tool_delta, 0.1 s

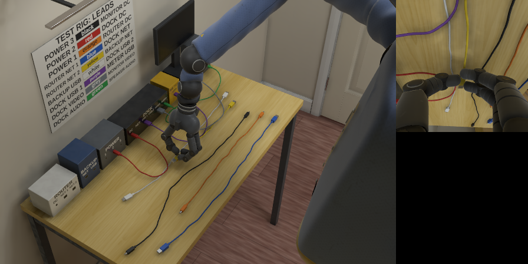R -59 1328 1269, -14 97 -22, 84 0 -55, 1, tips 0 -14 158, 15 5 158, -15 14 163. Base. Camera 1370, 0 69 72, 100 0 0

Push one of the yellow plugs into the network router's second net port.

R458522503500500500499t500506497i500500500m500490494 B500500500
